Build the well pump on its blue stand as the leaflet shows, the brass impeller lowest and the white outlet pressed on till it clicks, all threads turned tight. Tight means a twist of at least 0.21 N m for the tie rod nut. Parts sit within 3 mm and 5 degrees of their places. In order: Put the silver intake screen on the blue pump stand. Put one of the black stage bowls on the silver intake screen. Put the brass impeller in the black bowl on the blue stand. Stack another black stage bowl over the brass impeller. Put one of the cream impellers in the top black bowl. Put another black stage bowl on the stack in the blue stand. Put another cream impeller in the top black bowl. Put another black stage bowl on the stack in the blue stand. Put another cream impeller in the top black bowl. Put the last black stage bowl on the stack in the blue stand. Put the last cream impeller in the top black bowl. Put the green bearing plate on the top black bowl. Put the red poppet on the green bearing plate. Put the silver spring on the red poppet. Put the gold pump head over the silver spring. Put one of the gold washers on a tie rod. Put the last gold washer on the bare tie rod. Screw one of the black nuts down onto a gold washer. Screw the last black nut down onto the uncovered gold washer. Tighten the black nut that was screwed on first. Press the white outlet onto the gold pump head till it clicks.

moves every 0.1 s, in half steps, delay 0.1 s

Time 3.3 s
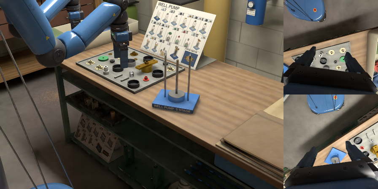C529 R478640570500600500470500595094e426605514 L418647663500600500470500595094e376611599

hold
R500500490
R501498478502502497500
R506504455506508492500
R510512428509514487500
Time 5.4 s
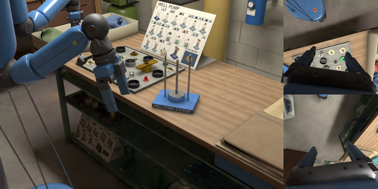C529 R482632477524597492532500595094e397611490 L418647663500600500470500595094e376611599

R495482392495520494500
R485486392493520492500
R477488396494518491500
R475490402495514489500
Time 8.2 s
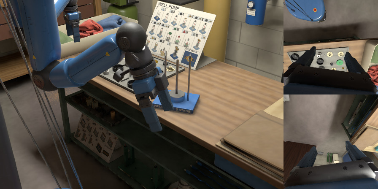C529 R513628448534593488535500594094e430611487 L415647659500600500453499588094e384611588

R496498501 B500500500
R501508499e500508500 L501506499e500508500
R506522497e500520500 L506518497e500520500
R504534499e500532500 L504532499e500532500
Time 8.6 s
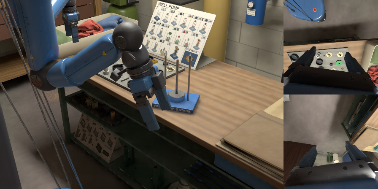C529 R512628449534593487535500594094e430612487 L414648659500600500453500588094e384612588

R500542500e499538501 L500542500e500538500
R496548501e494540503 L496550501e500542497
R496546501e496542501 L496548501e499542499
R499542501e500542500 L500542500e500542500
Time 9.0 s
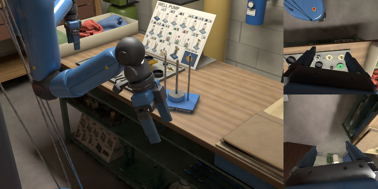C529 R512639449534593487535500594094e429620487 L414658659500600500453500588094e384620588

R501542499e500542500 L501542499e500542500
R503544497e500542500 L501542499e500542500
R501542499e500542500 L500540500e500542500
R500538500e500542500 L500540500e500542500
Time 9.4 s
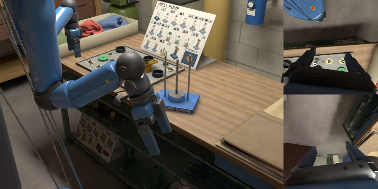C529 R513648449534593487535500594094e429629487 L414667659500600500453500588094e384629588

R499538501e501542499 L500540500e500542500
R499540501e500542500 L500542500e500542500
R500540500e500542500 L500540500e500542500
R500542500e500542500 L500540500e500542500
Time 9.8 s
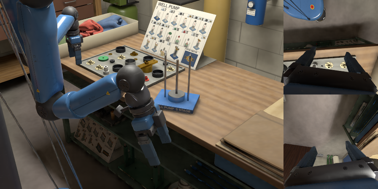C529 R512657449534593487535500594094e429638487 L414677659500600500453500588094e384638588

R500542500e500542500 L500540500e500542500
R500536500e501542499 L500536500e500542500
R500528500e507542496 L500528500e501540504
R500516500e506528497 L500518500e500528503
